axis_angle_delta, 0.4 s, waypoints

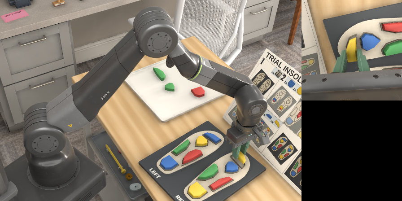R 502 -410 55, 0 0 -100, -96 29 0, 22. Base. Camera -363 -772 1102, 56 48 -68, 66 -75 1

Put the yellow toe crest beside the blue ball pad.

position: 0.0 0.2 0.0; gripper: 0.0
base: 0.0 0.0 0.0
